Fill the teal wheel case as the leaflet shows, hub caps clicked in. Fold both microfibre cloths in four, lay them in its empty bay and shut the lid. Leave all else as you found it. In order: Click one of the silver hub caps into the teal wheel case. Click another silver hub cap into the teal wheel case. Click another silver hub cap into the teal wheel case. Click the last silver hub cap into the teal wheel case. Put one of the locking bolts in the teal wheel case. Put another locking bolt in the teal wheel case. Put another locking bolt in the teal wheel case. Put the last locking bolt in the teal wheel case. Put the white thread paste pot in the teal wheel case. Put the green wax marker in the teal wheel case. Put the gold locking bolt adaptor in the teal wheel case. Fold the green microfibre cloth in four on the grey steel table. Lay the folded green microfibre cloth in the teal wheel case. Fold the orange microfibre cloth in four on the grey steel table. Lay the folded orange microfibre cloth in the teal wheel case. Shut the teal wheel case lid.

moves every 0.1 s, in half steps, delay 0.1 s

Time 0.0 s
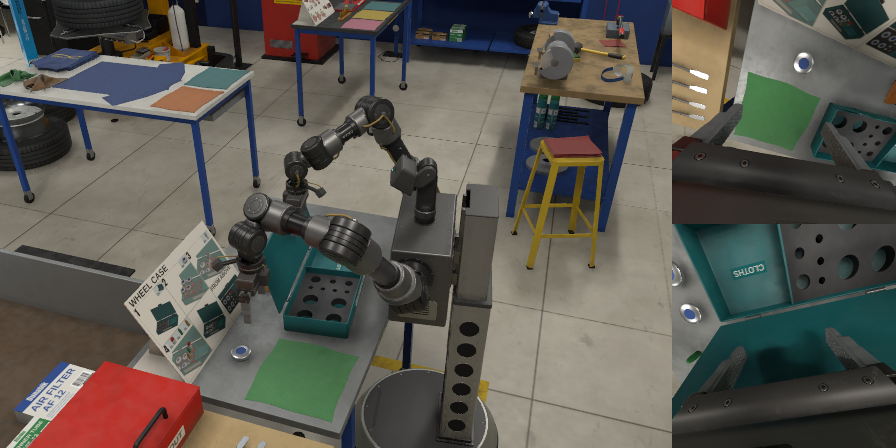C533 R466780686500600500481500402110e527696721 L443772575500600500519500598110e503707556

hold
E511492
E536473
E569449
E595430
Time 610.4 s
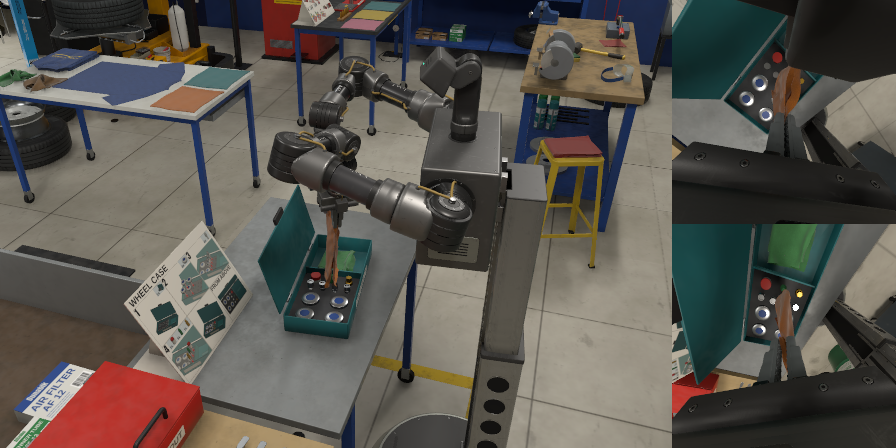C533 R493752665505598483596500528009e512669727 L498752645495598517596500527003e473664580

B500500420
B500500423
B500500428
B500500434
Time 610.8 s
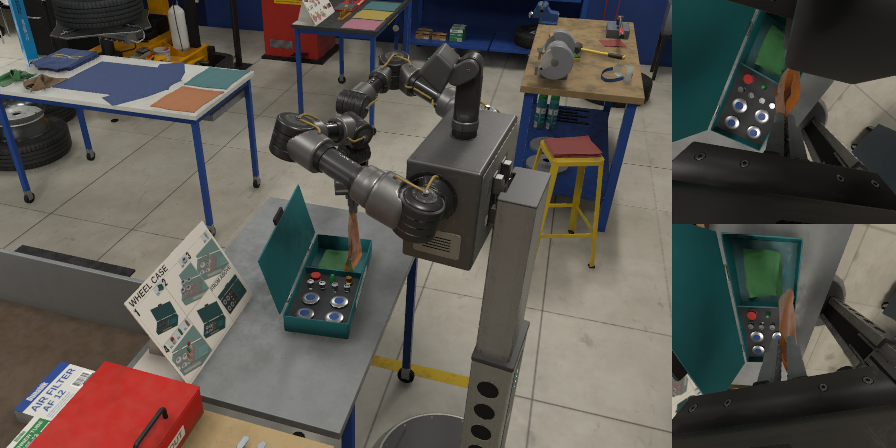C533 R510752684501598482600500505009e544669741 L511752664499598517600500504003e471664608

B500500440
L498498496 B500500447
B500500456
R498498497 B500500465
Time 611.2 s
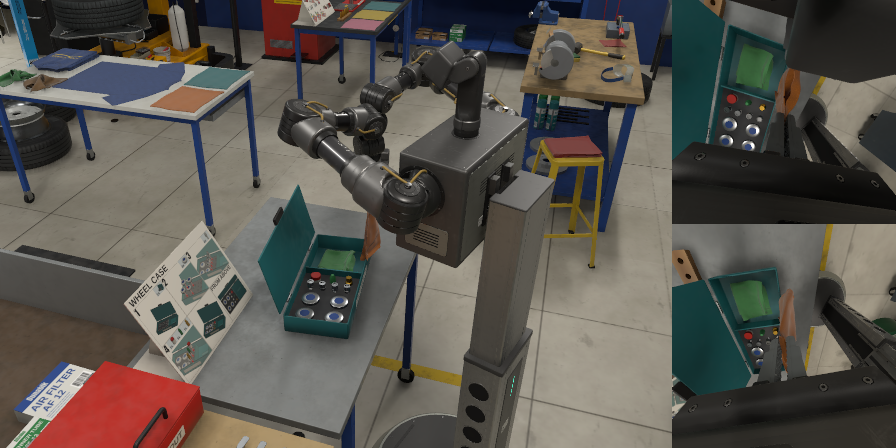C533 R526752697498598482599500488009e570669746 L523752676502598517599500487003e474664628

B500500474
B500500484
R496500498 L498500497 B500500493
hold
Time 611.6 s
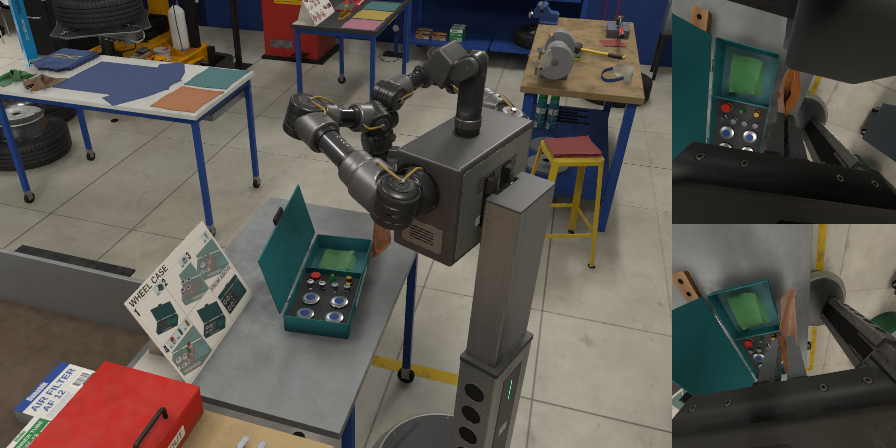C533 R532752700496598483598500481009e582669747 L529752680503598517598500480003e477664638

hold
hold
L500500500
hold
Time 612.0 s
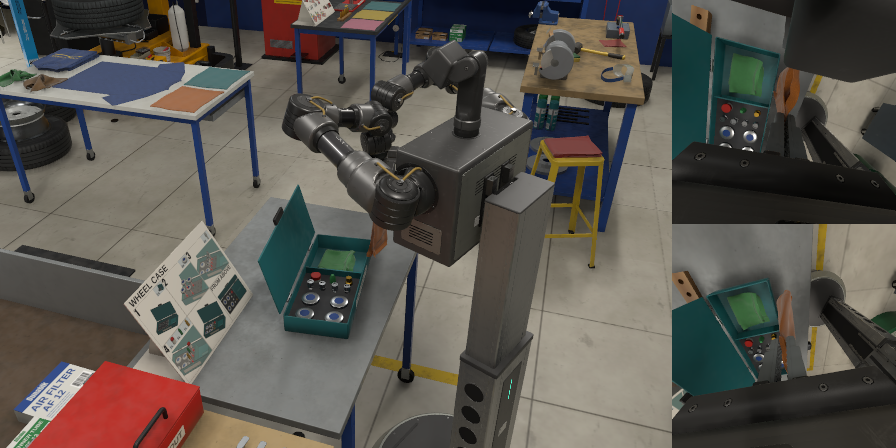C533 R532752700497598483598500481009e582669747 L528752680504598517598500480003e477664638

hold
hold
hold
hold
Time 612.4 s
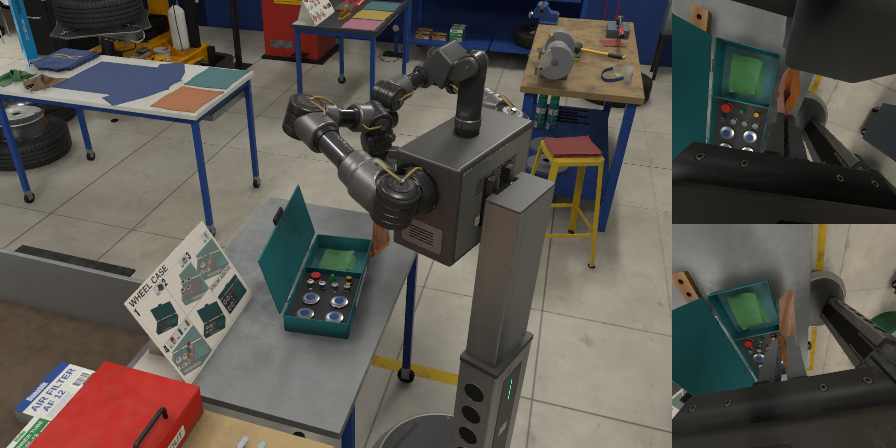C533 R532752700497598483598500481009e582669747 L528752680504598517598500480003e477664638

hold
hold
hold
hold
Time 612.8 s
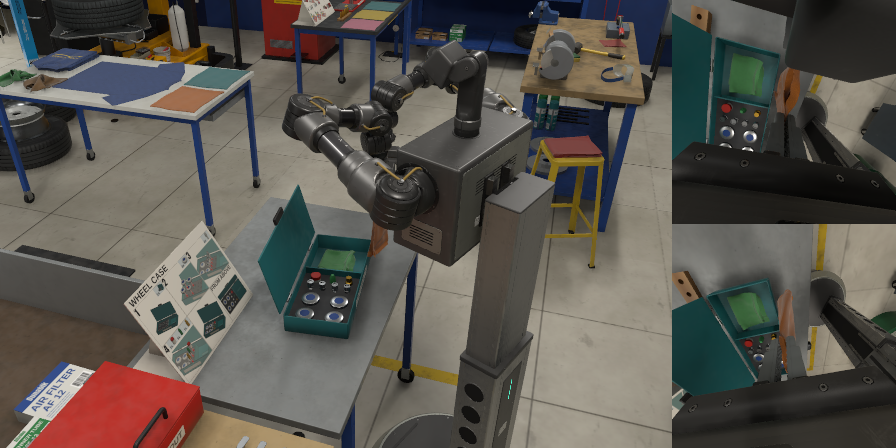C533 R532752700497598483598500481009e582669747 L528752680504598517598500480003e477664638

hold
hold
hold
hold
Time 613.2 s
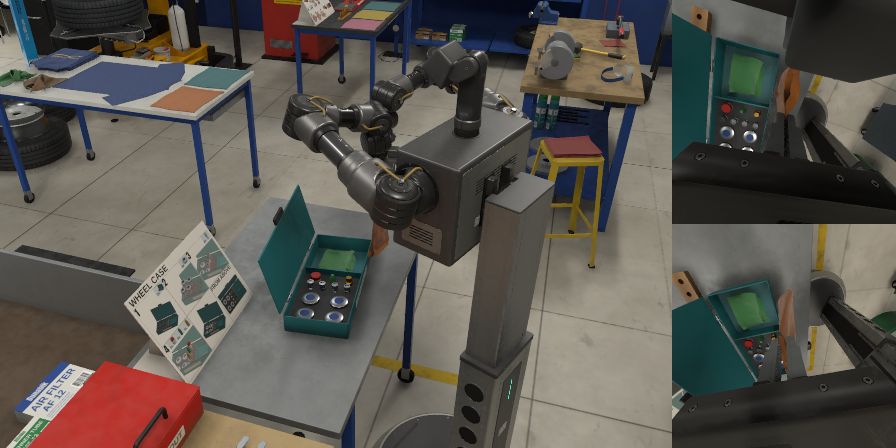C533 R532752700497598483598500481009e582669747 L528752680504598517598500480003e477664638

hold
hold
hold
hold
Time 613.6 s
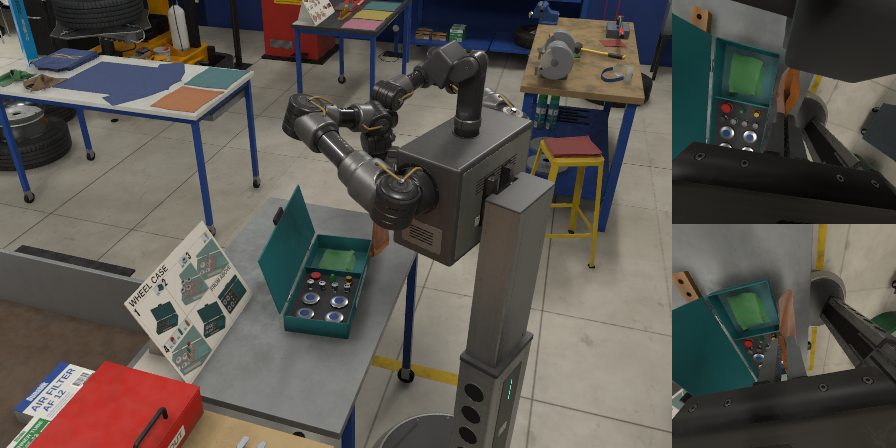C533 R532752700497598483598500481009e582669747 L528752680504598517598500480003e477664638

hold
hold
hold
hold
R502510499 L502510499
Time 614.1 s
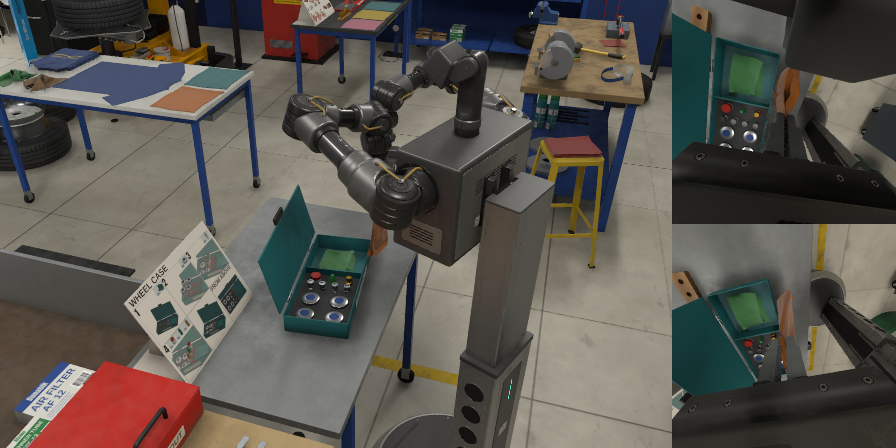C533 R532752700497598483598500481009e582669747 L528752680504598517598500480003e477664638

R504522499 L504522499
R506534498 L506534498
R509542499 L509542499
R509546499 L509546499
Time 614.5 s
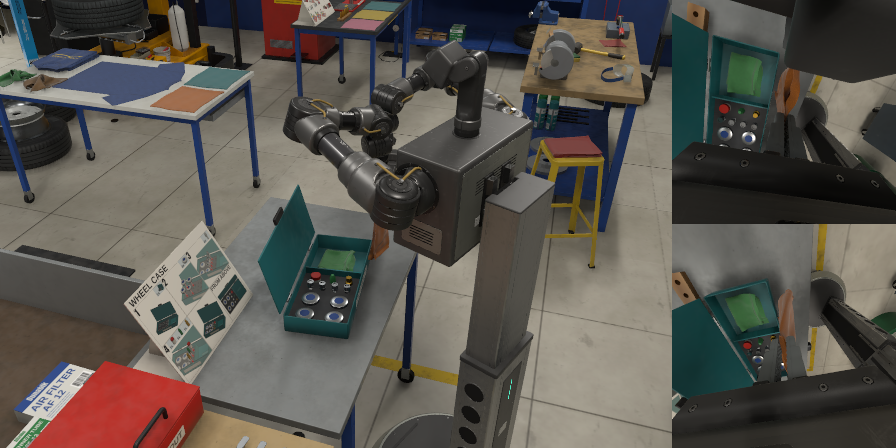C533 R533756700497598483598500481009e582672748 L529756680504598517598500480003e477667639

R504546499 L506546498
R494542502 L493544500500498500500
R482540503 L481540504
R469532505 L467532506
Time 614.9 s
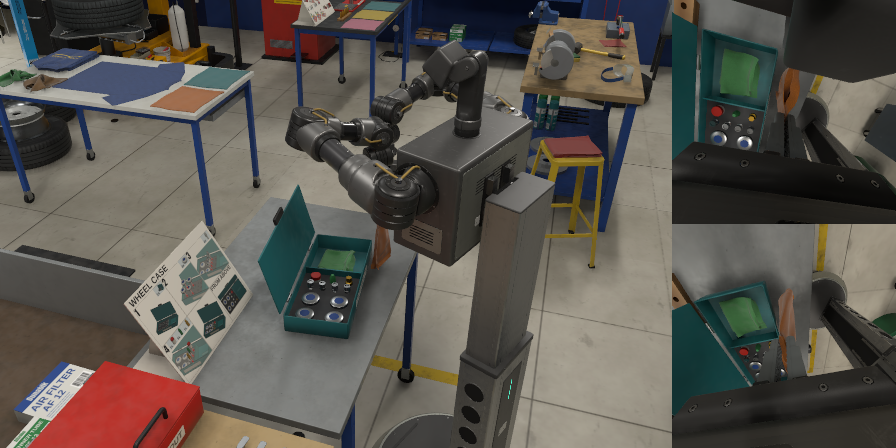C533 R534764700497598482598500481009e581679748 L530764680504598517598500480003e478675640

R460524506 L460524506
R457520508 L457520506
R459520507 L457520506e478506483
R459520507e470506485 L459520507
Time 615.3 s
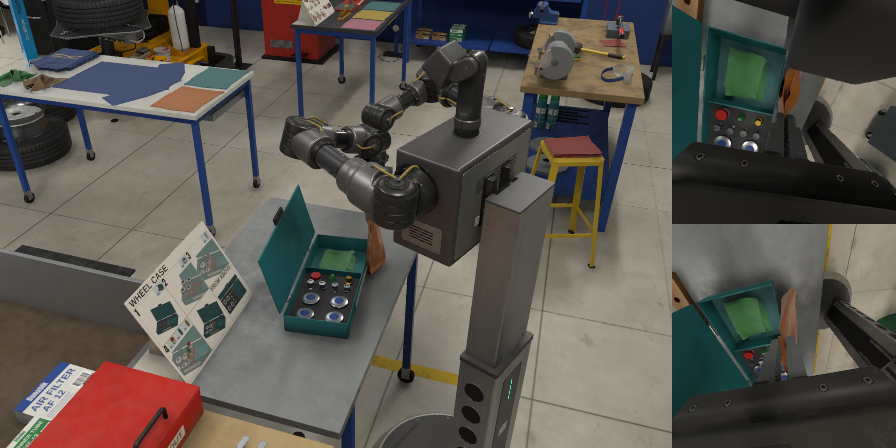C533 R526771701497598482598500481009e576683746 L522771681503599517598500481003e474679638

R460520506 L460520509
R459522507 L461522508
R461526508 L460524506
R460524509 L460524506
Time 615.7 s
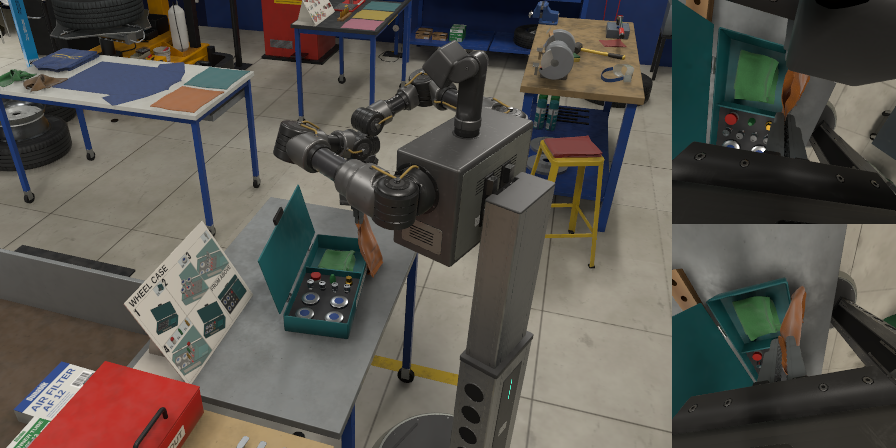C533 R518776703497598482598500481009e569685743 L514776683504599517598500481003e470681635

R459522507 L459524507
R459520507 L459522507
R459518507 L459518507
R457516508 L457514508
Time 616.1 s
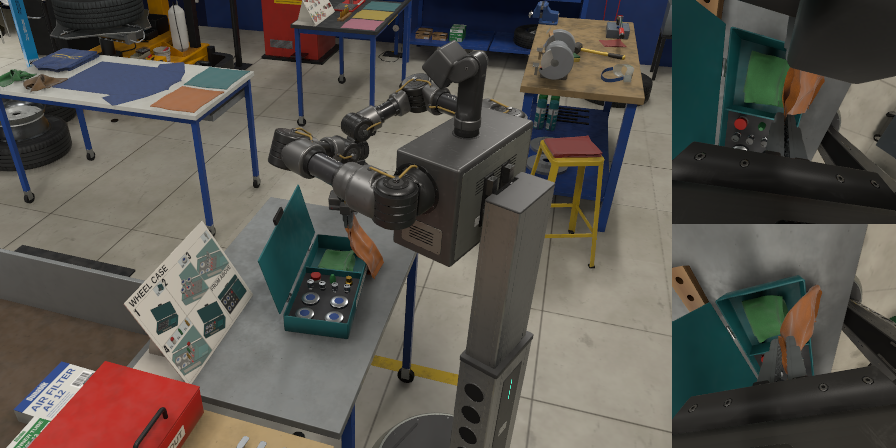C533 R509780705497598482598500481009e563689739 L505781684504599517598500481003e466685632

R456512507 L455512510
R457510508 L459510507
R461508508 L462508505
R470506506 L469506505
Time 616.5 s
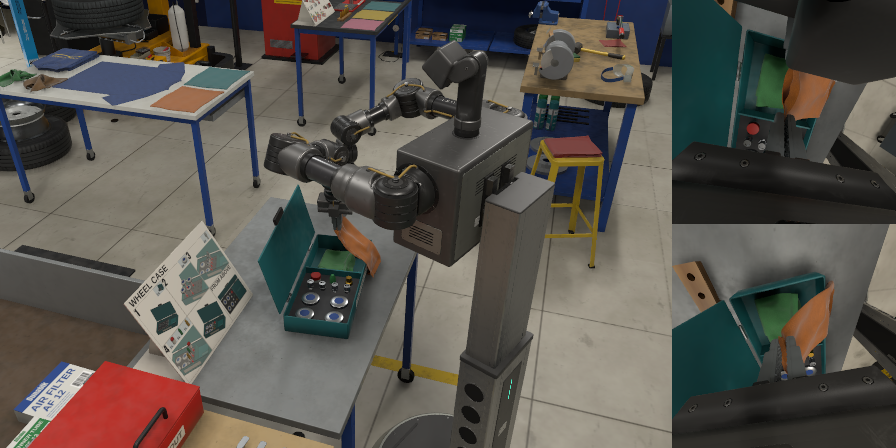C533 R500783706497598482598500481009e556690733 L496783686504599517598500481003e464687629

R480504502 L479504505
R490502503 L491502501
hold
hold
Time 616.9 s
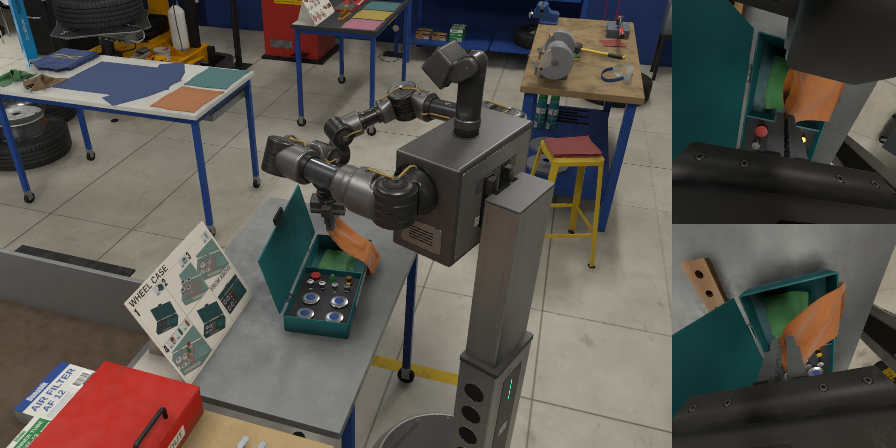C533 R495784707497598482598500481009e553691730 L491784687504599517598500481003e462688628

hold
hold
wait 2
R496500501 L494500502
R490498503 L490498503
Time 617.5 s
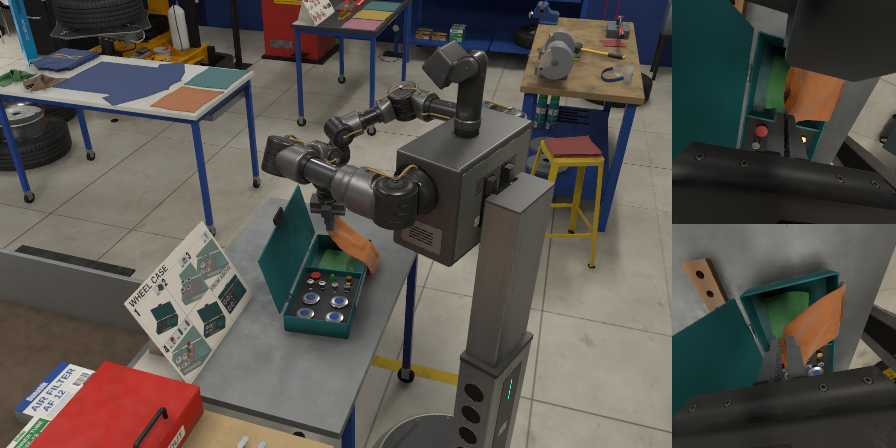C533 R495784707497598483598500481009e553691730 L491784687503598517598500481003e462688628

R484498502 L482498503
R478498503 L478498503e497490500
R476498505 L476498505
R476496505503500500500 L476496505
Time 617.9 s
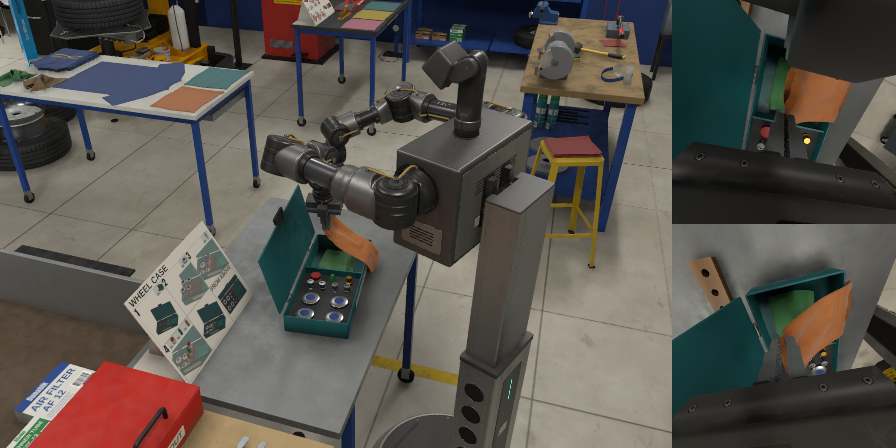C533 R491784708497598482598500481009e550691728 L487784688503599517598500481003e462687627

R478496503 L476496505
R478498503 L478498503
R478498503 L479498505
R480498502 L479498505
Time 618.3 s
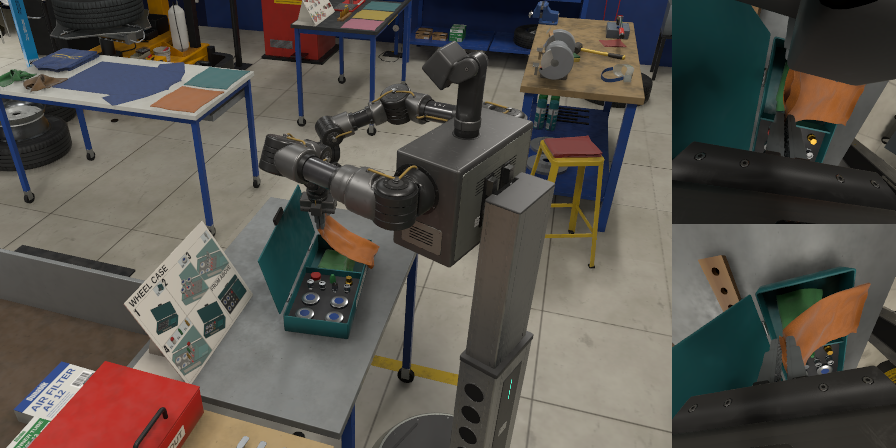C533 R487783709497599483598500481009e546691724 L483784689503599517598500481003e461686627

R485500503 L483498504
R490500503 L490498503
L496498501501502502500
hold
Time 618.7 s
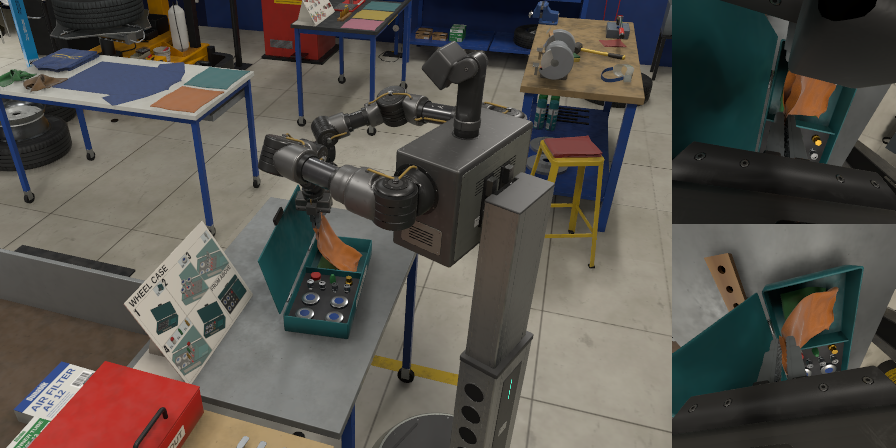C533 R484783710497599484598500481009e544691720 L480783690503598517598500481003e461686626

hold
hold
hold
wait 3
R502506499 L504508499
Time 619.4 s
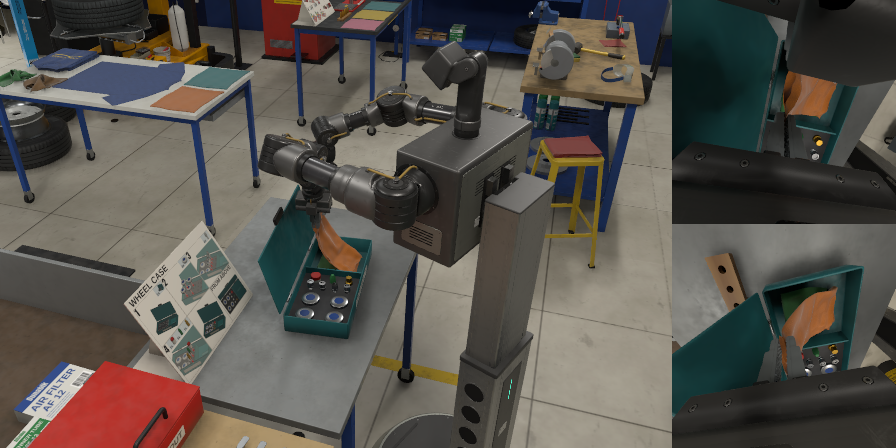C533 R484783710497599484598500481009e543691720 L479783690503598517598501481003e461686626

R505516497 L508518497499500498500
R509528496 L511528495
R510534497497498500500 L511534495
R511536495 L513538494
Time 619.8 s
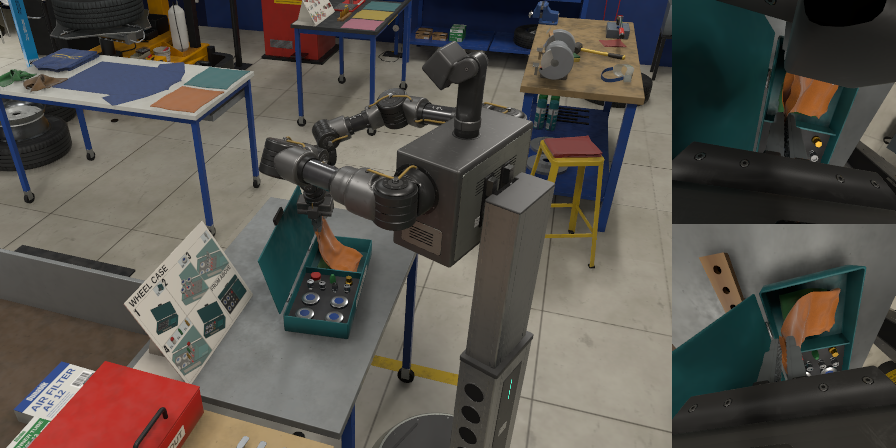C533 R485787709497599484598500481009e544694720 L481788689504599517598500481003e461688626

R511536495 L511536495
R511536495 L513536494
R514538495 L511536495
R515536497 L514536495
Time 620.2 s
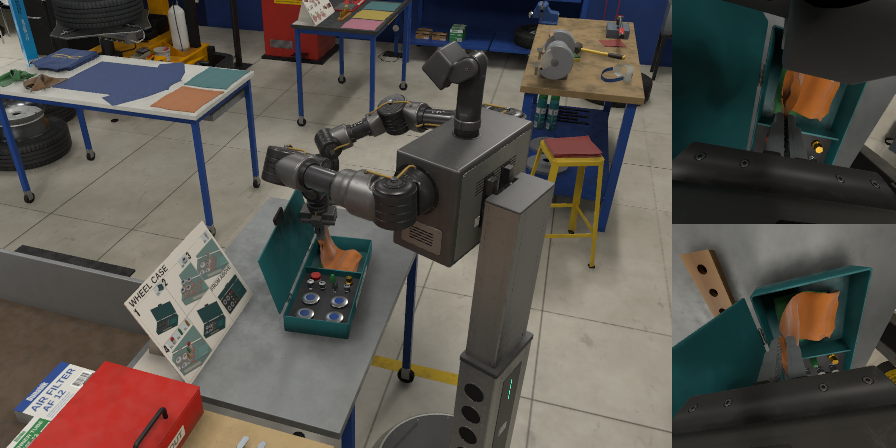C533 R487795708497598482598500482009e545699720 L484795688504599517598500481003e462694627

R518536495 L518536495e511520509
R523532494501502502500 L523534494
R526530492500504500500 L523528494500502500500
R527526493500504500500e518512514 L524524493500504500500
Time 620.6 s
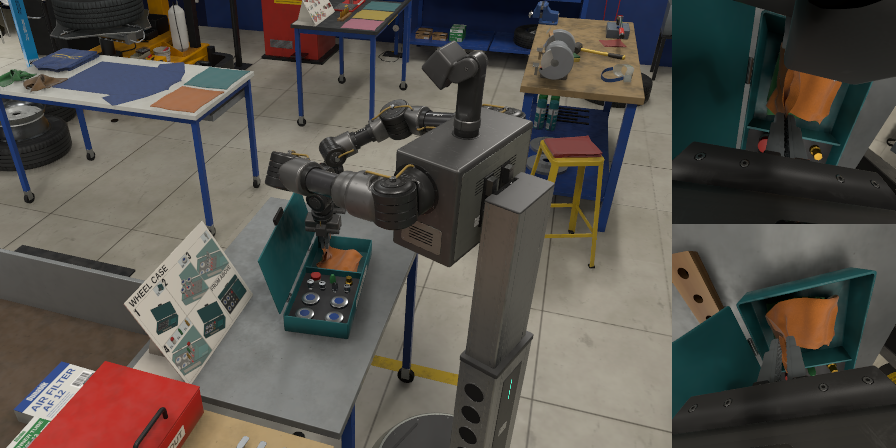C533 R491802707497598483598500481009e547704722 L487803687504599517598500481003e464699628

R529524492500504500500e519510516 L527524493500504500500
R530524491 L529524492500504500500
R531524492500504500500 L529524492500504500500
R531522492 L531522492500504500500
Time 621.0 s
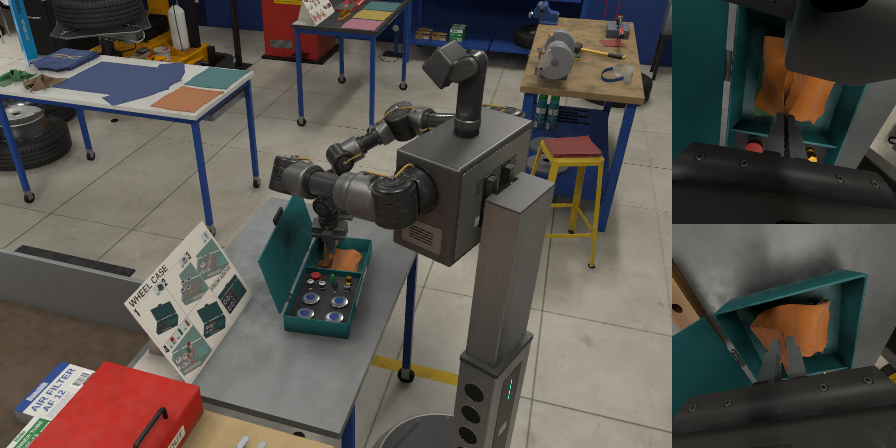C533 R497808705496598483598500478009e551707725 L493808685504599517598500478003e466703629

R533520494500504500500 L530522494500504500500
R531520492 L529520492500504500500
R530518494500504500500 L527518493
R523514494 L521512495500502500500
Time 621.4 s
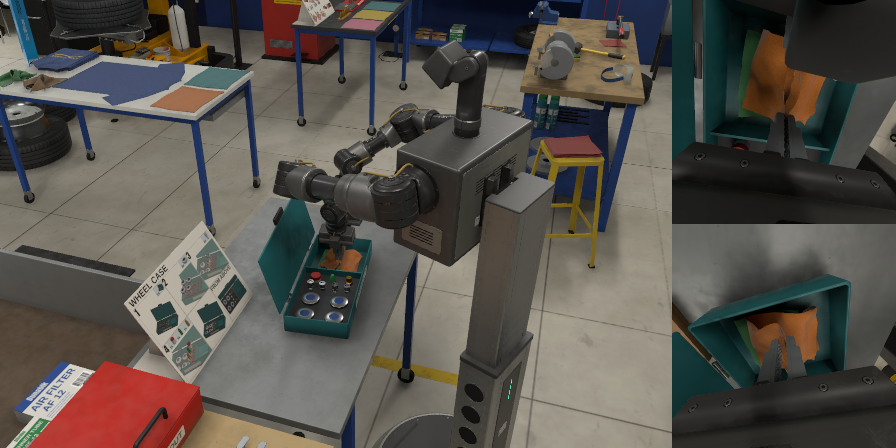C533 R504812704496598483597500476009e556710729 L499812684504599516597500475003e468707630

R515508497 L515508497500502500500
R509504499
L502502499
hold
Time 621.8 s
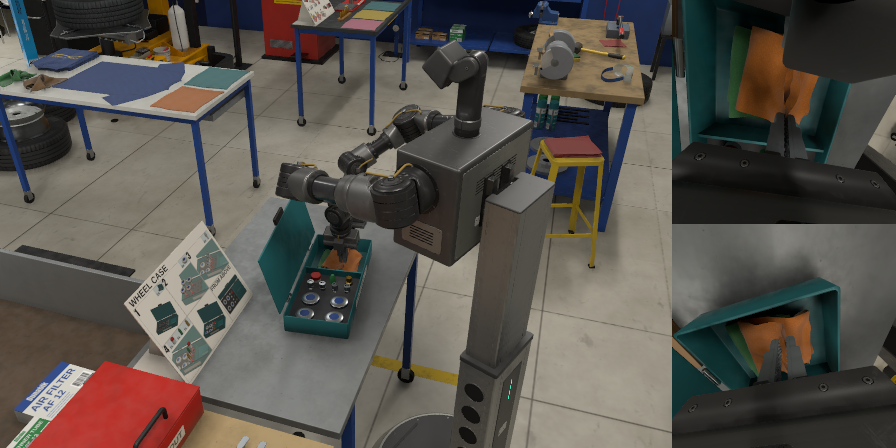C533 R506814703496598483597500475009e558711730 L501814683505599516597500474003e470709631

hold
hold
R502504499500502500500 L503502500500502500500
R506508498 L504506499
R510512497500504500500 L508512497500504500500
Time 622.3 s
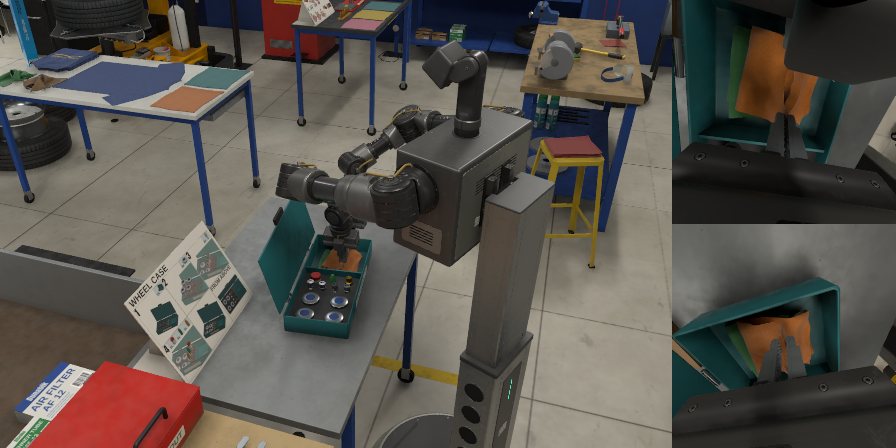C533 R507814703496598483597500474009e558712730 L502814683505599516597500474003e470709631

R510512497500504500500 L508514497500504500500
R510514497500504500500 L509514499500504500500
R512516496500504500500 L509514499500504500500
R514516495500506500500 L510516497501506502500
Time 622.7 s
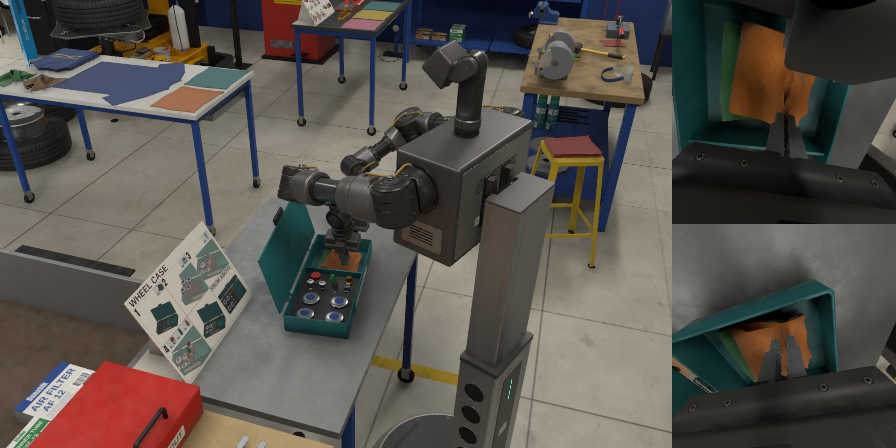C533 R509817703495598483596500472009e560714731 L503817683505599516596500472003e471711631

R512514496 L509516496503506500500
R508510497501504502500 L508512497
R506508498500502500510 L504506499500502500510
R506506498500502500504 L504504499500502500506
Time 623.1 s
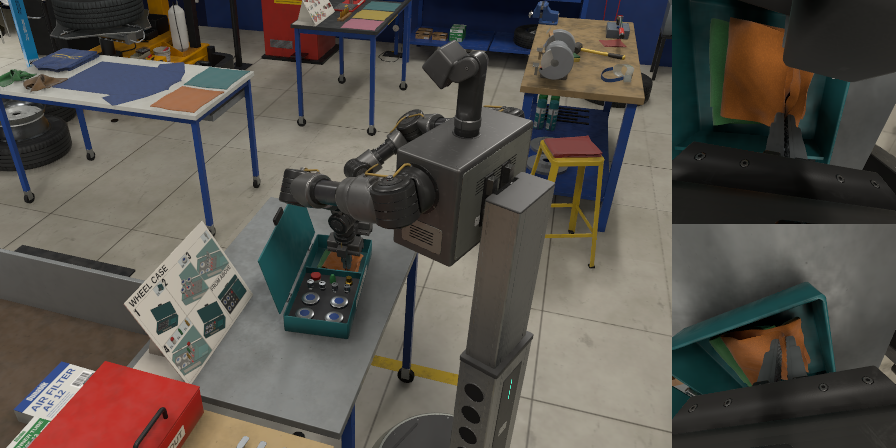C533 R511820702494598484595500468009e562716731 L505820682505598517595500469003e472714631

R506504498500500500506 L506502498500500500507
R508502497 L505502497
R506500498 L508500497500500500507
R506500498500500500503 L508502497
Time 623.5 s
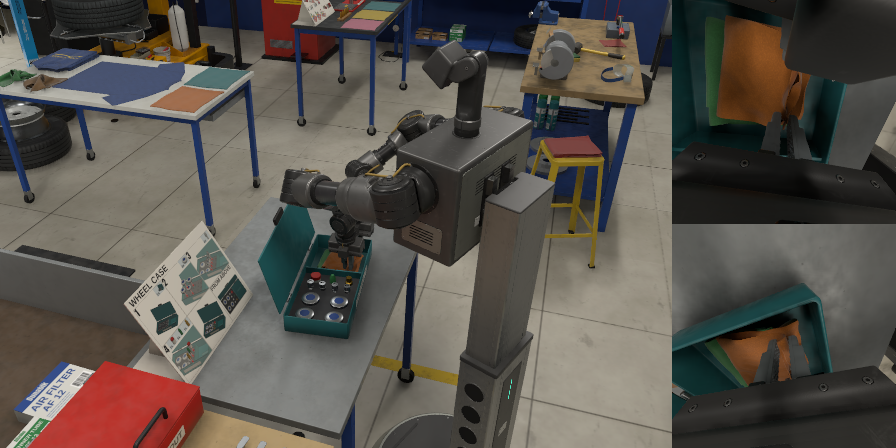C533 R512821702495598483595500468015e563717732 L506820682505598517595500469016e472714631

R508500497500500500505 L508502497500500500503
R508502497 L506502498
R506502498500500500503 L506500498500500500504
R506500498 L506500498
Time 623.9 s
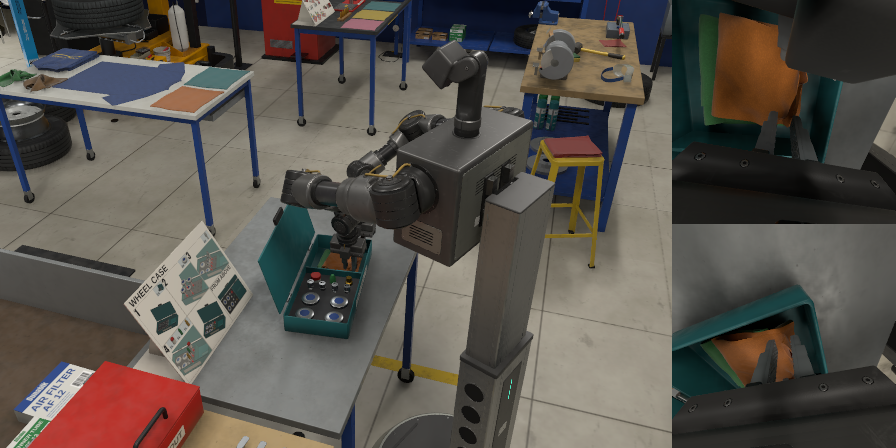C533 R514821701495598483595500468023e564717732 L507821682505598517595500468023e473715631

R506500498 L506500498
R503500498
L502500499
hold
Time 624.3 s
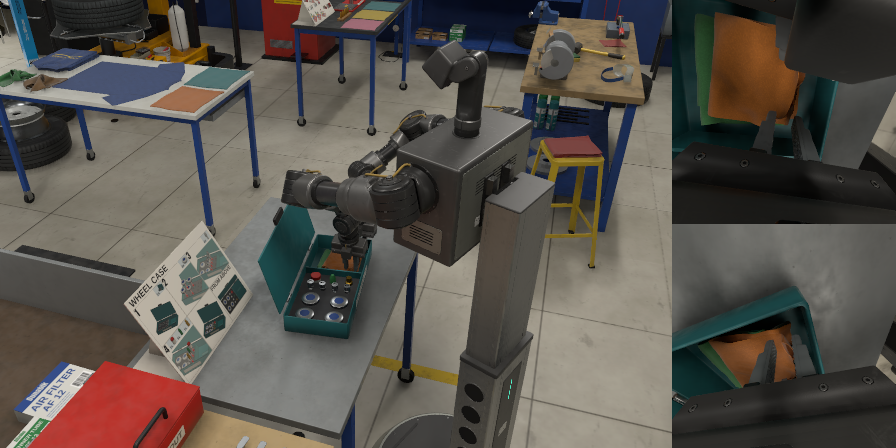C533 R515821701495598483595500468023e564717733 L508821681505598517595500468023e473715631

hold
R500494500 L500494500e501490504
R500486500 L500486500
R500474500 L500474500
R500468500 L500468500
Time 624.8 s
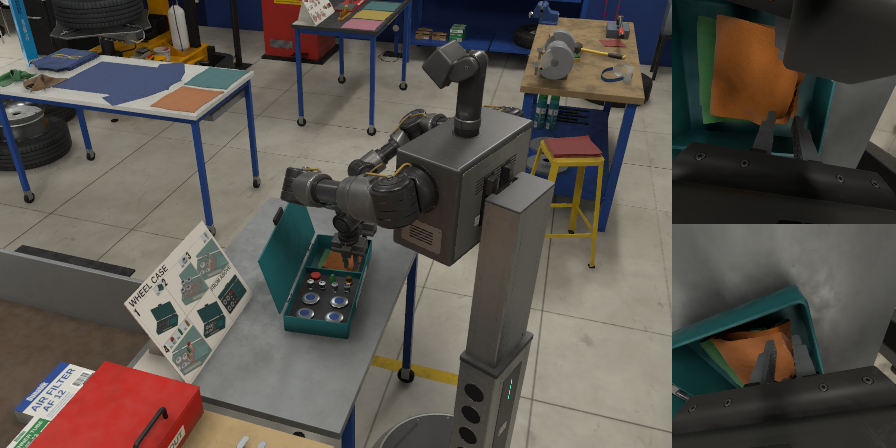C533 R514819701495598483595500468023e564716733 L508819681505598517595500468023e473713632

R500458500e502468513 L500458500
R500456500e499466513 L500456497
R502470499 L500468500
R502488499
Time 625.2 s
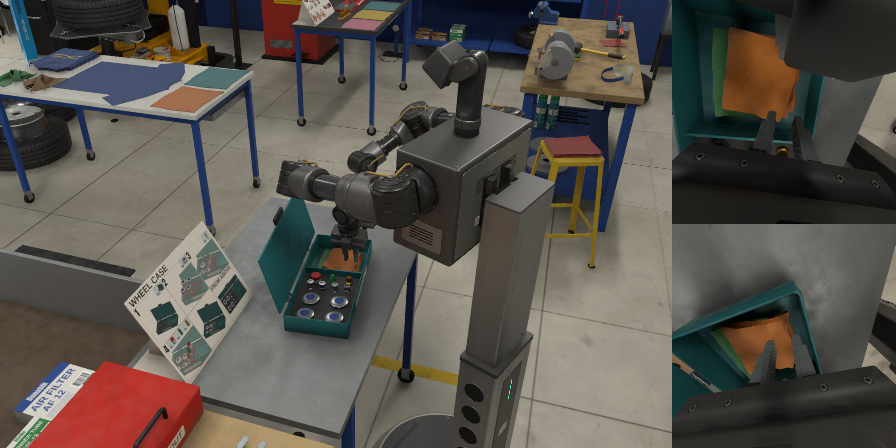C533 R514811701494598484595500468023e565711735 L508811681505598517595500468023e471708632

hold
hold
hold
R504490509500500500503 L492480496497500500500
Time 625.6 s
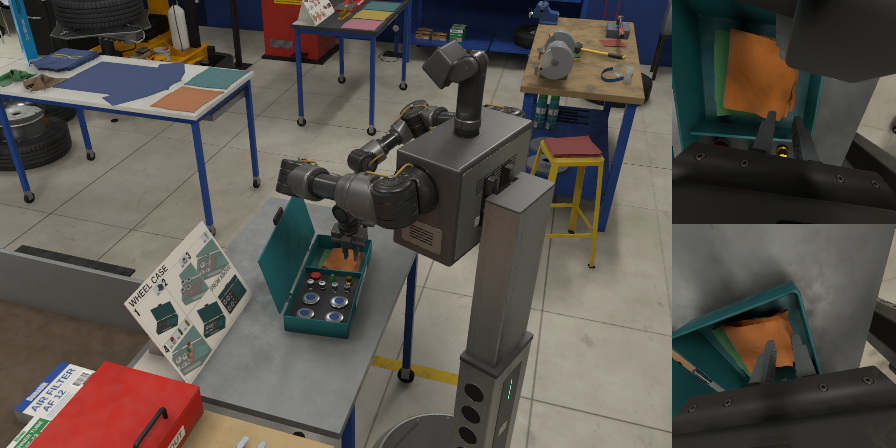C533 R515810701495598483595500468023e565710736 L508810681505598517595500468023e470707632

R508480521500500500509 L483458493496498501503
R513468535503500500500 L471434491494496502500e479444495
R518464543504500499505 L466422487492496503506e478434493
R521460547 L462414485491494501500e475428488
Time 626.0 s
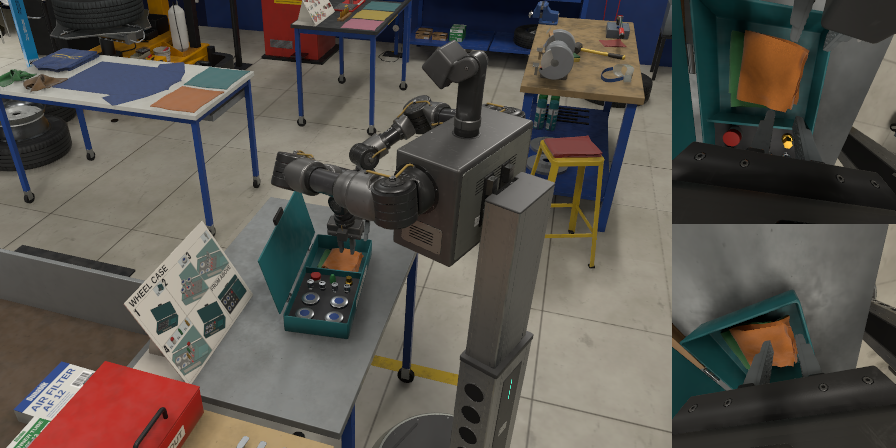C533 R516806706494599485595501468037e567707738 L504800680504599514595500470029e468701631

R522462548502498499505 L460414484491494501500e476428483
R523466547503498498500 L454416486491496501500e478428483
R523468547503500498505 L450418489494496502503
R527476545505500497500 L446426487494496502500
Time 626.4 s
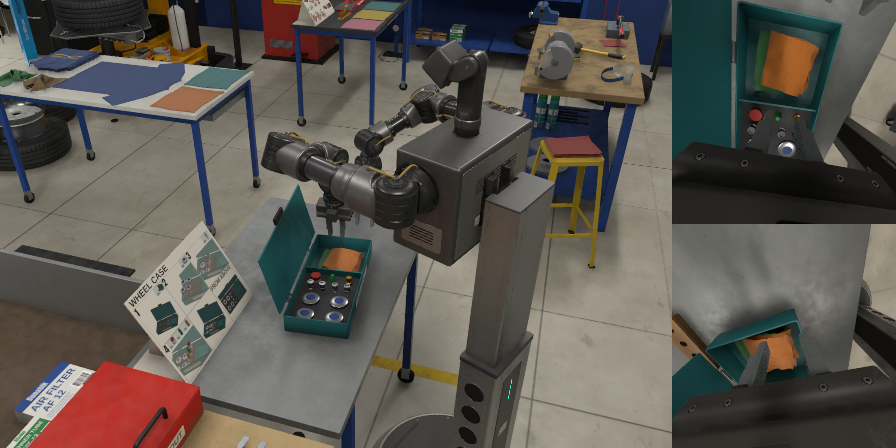C533 R521798716496599487595500469047e573700743 L495783677503600509596500473032e463685628

R526478543506500498505 L439426487494498502500
R527480542506500498500 L436428489494498502500
R528482544506500498504 L434430490496498501503
R528484544 L434432490496498501500
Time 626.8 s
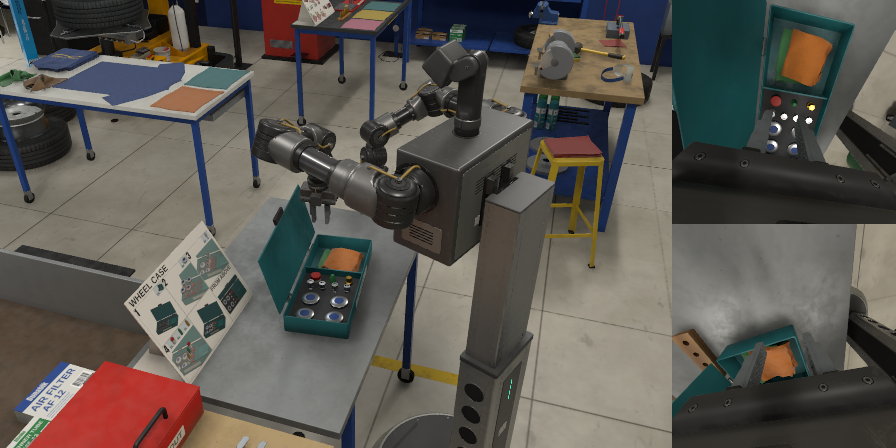C533 R526794724497599490595500469052e579695747 L484769675501600506597500475032e458674622

R530486542506500498506 L434432490496498501500e493446473
R531484544506500498500 L430438491496498501500
R535484546508500497505e525478512 L424448493496498501500
R537486549508500497500e532478511 L421466495496496501500
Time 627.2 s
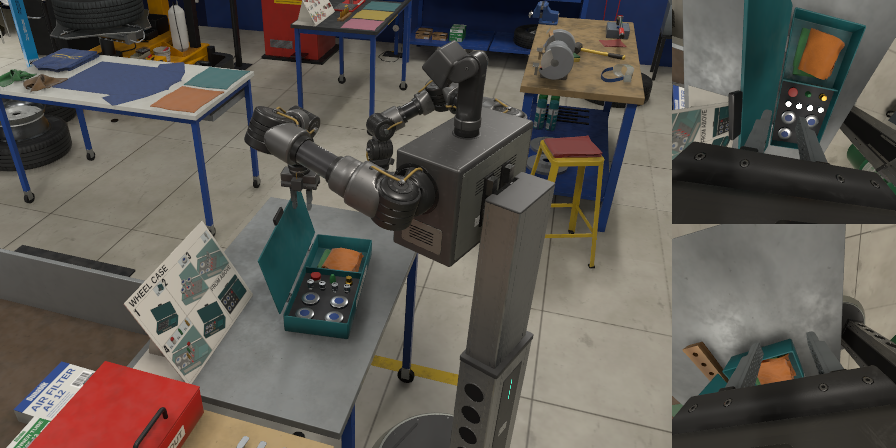C533 R533790734498600494595500469067e585692750 L468754673501600502597499477035e456663616

R534490545508500497503e529482509 L423484498496496501500
R528494536 L436496499
R520496525503500498500 L454498501
R511498512 L476498500500500503500
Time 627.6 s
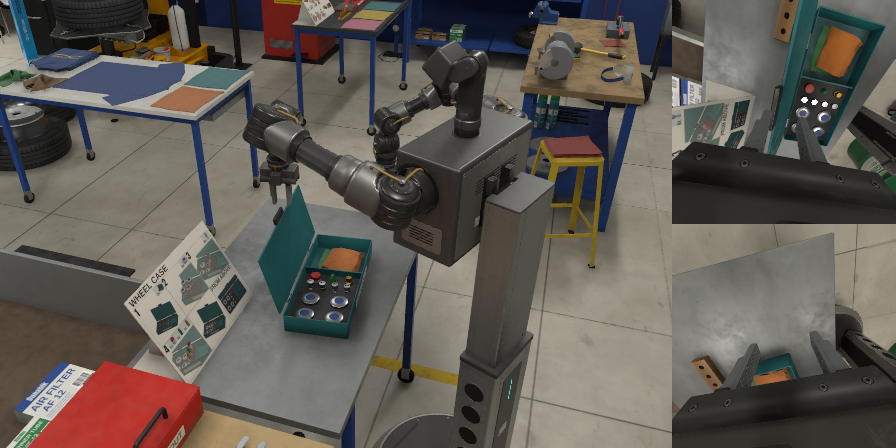C533 R540788743500600499595500469070e591688752 L453751672501600500598499479035e455661614

R504500502
hold
hold
hold
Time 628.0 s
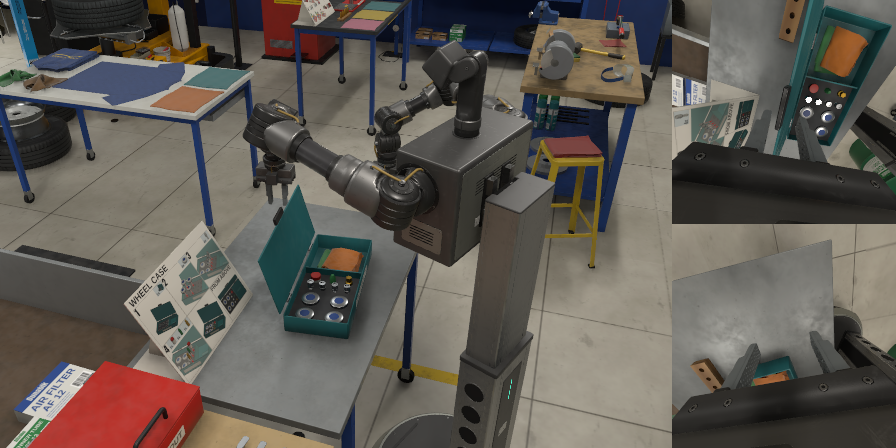C533 R541788744500600499595500469070e592688752 L452750672500600500598500479035e455661614

L498506497
L497512492500500500497
L495518486
L495520482500498500500
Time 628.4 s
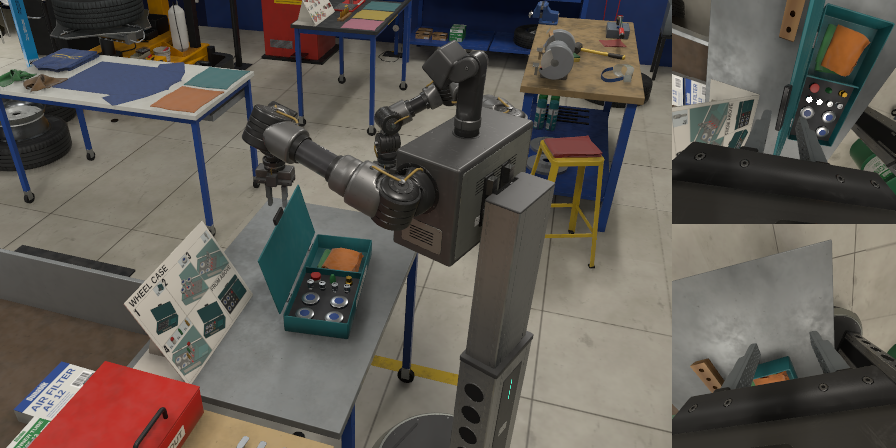C533 R541788744500600499595500469070e592688752 L451752672500600500598500479035e455661614

L493522480
L495524482500498500495
L496526488
L497526492500500500497
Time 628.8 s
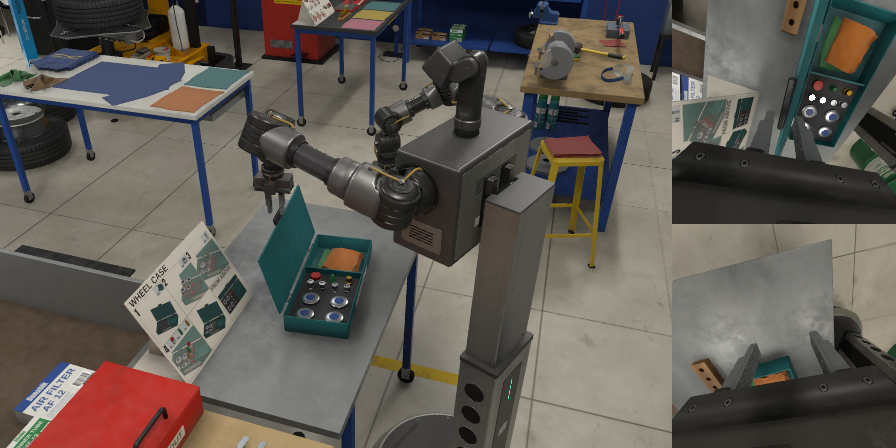C533 R541788744500600499595500469070e592688752 L450757668500600500598500480027e452664611

L499526496
L499524498
L499520498
L500514500
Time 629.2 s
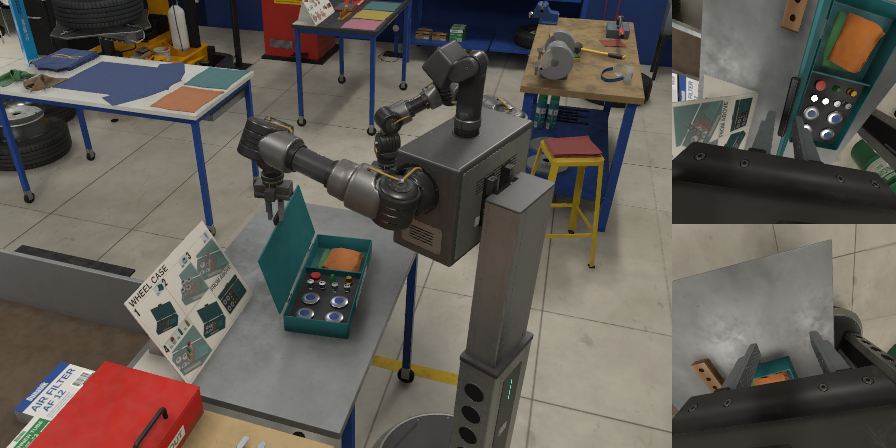C533 R541788744500600499595500469070e592688752 L450762667500600500598500480024e451668611

hold
hold
L502500499
hold
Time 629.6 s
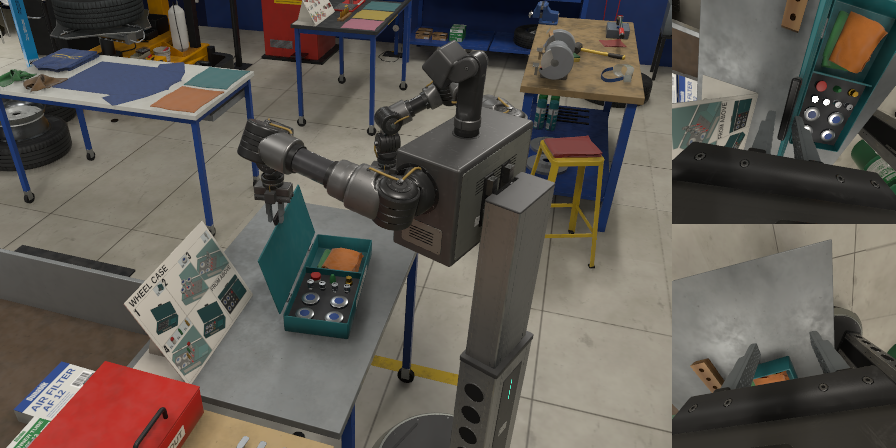C533 R541788744500600499595500469070e592688752 L450763667500600500598500480024e451669611

hold
L500500500500500500493
L499498498
hold
L502498499501500502500
